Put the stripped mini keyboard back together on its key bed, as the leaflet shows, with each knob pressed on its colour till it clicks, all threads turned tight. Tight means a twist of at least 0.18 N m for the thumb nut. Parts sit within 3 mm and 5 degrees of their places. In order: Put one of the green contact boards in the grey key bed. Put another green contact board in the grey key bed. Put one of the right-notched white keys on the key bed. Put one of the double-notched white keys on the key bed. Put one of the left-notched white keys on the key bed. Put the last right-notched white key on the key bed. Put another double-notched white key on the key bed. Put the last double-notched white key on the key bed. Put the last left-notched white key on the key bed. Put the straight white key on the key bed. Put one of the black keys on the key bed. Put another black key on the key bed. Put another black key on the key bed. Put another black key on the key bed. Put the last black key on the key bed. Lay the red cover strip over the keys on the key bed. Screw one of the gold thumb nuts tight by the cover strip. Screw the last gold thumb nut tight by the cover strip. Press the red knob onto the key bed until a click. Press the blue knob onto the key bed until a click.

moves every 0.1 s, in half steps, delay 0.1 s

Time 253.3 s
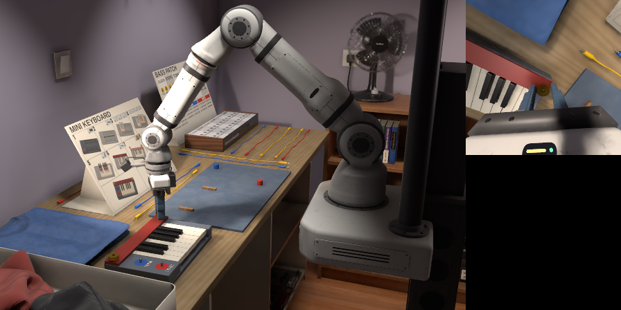C518 R450671615501600500455500589031e505538604

R500500500500374500500
R500498500500374500500
R500500500500374500500
R500500500500374500500
R500500500500374500500
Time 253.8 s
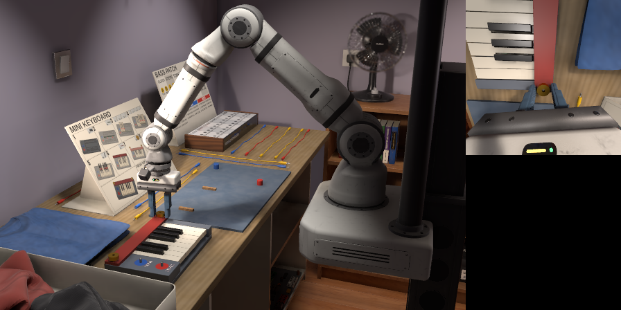C518 R450671614500600500400500499031e505538604

R500500500500374500500
R502500501500376500500
R500500500500376500500
R500498500500374500500
R500498500500374500500
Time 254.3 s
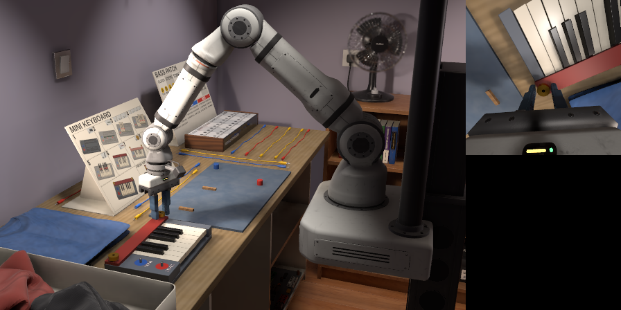C518 R449671615500600500466500406031e506538604

R500500500501374498500
R500500500501374498500
R500500500500374500500
R502498501499374502500
R502500501500374500500
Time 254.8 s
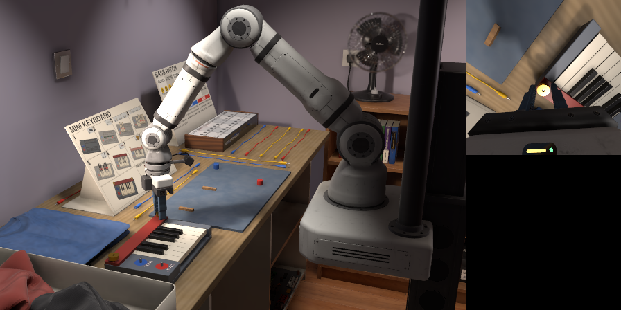C518 R450671615501600500561499421031e505538604

R500500500502374501500
R499500497500384500500
R501498498500402500500
R500500500500432500469
R500500500500466500500
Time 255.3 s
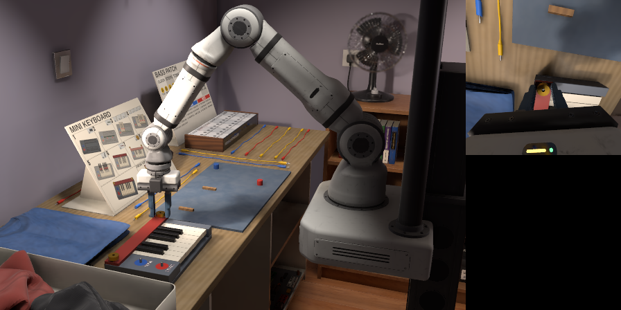C518 R450671614501600500600499500030e505538604

hold
hold
hold
hold
R500498500500528500500
R500498500500574500500
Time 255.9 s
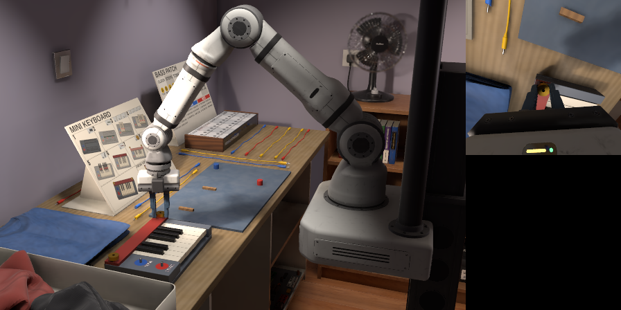C518 R450671614501600500600499491023e505538604

R500498500500608500500
R500498500500622500500
R502498501500624500500
R502498501500624500500
R502498501500624500500
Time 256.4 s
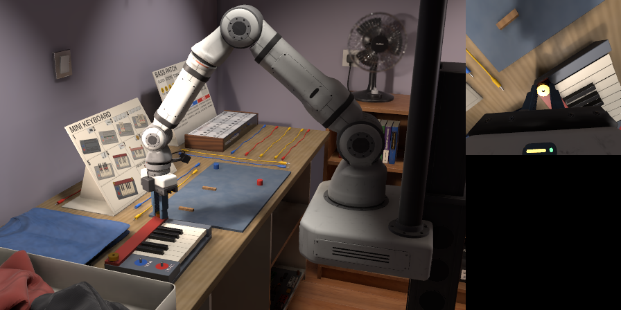C518 R449671614501600500540499408023e505538604

R502498501500624500500
R502498501500624500500
R502498501500624500500
R502498501500626500500
R503498499500626500500
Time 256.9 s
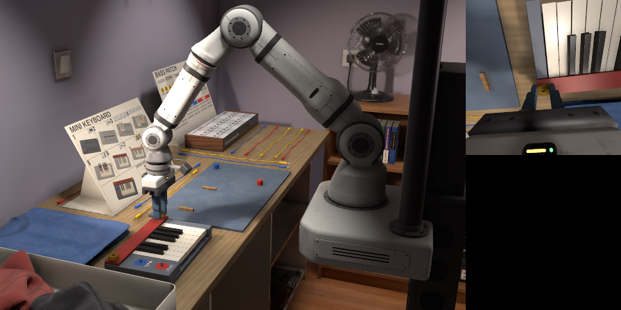C518 R449671615500600500437500423023e505538604

R503498499500624500500
R501498498500624500500
R501498498500624500500
R501500498500624500500
R501498498500624500500
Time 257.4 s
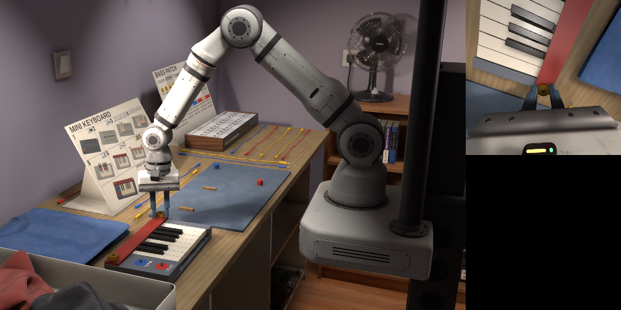C518 R450671615501600500400501510023e505538604

R501498498500624500500
R501498498500598500500
R501498498500554500500
hold
hold
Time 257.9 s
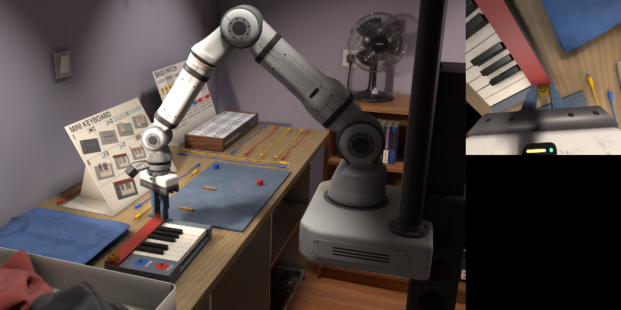C518 R450671615501600500427500568023e505538604

hold
R500498500500502500510
R500498500500502500508
hold
hold
hold
